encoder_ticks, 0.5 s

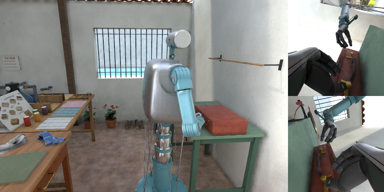R joints 10 23 -61 98 -134 2 120, 336 74 87, 60 45 -66, -1 83 56, 26, tips 15 27 124, 21 67 125, 4 67 125. L joints 57 69 -126 84 -140 -62 160, 332 308 89, 61 -45 -65, 0 82 -57, 26, tips 15 -27 124, 21 -68 126, 4 -68 125. Torso joints 400. Base. Camera -255 -1202 682, 8 96 -27, 100 -8 0
2162,2311,1350,3164,527,2073,3409,26,15,27,124,21,67,125,4,67,125,2700,2832,616,3003,457,1347,3867,26,15,-27,124,21,-68,126,4,-68,125,400,0,0,2048

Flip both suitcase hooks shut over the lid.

2184,2301,1331,3136,537,2057,3412,23,15,29,124,21,65,125,4,66,125,2696,2808,619,2976,459,1343,3875,23,15,-29,124,21,-65,125,4,-66,125,400,0,0,2048
